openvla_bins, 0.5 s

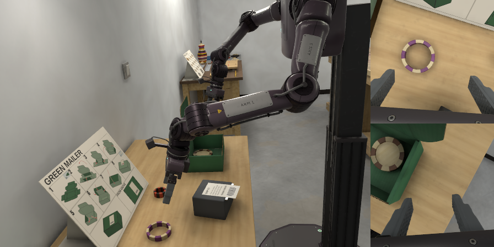R 131 -62 1554, -19 96 20, -39 -26 88, 55. L -57 207 957, -26 92 31, -5 -33 94, 104. Base. Camera 639, -11 -94 -33

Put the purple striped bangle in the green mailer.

128 128 128 128 128 128 127 119 137 106 128 125 129 242 128 128 128
